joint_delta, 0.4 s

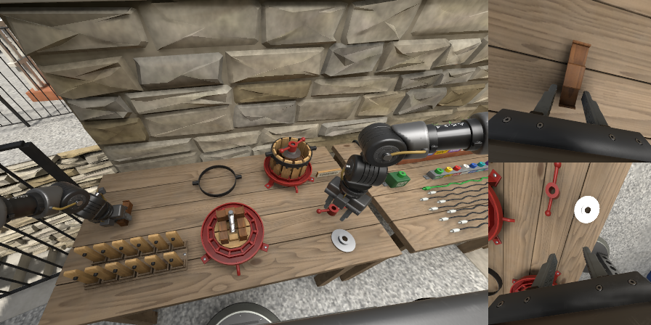R joints 102 53 -124 125 -65 -8 -145, 400 -350 211, 0 1 -100, -83 -56 0, 50. L joints 73 48 -121 74 -33 -8 -58, 555 467 33, 26 2 -97, 7 -100 0, 48. Torso joints 879. Base. Camera 129 -10 775, 68 -8 -73, -12 -99 0

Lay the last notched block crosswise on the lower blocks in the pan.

L500500500499500501499467 B500500500
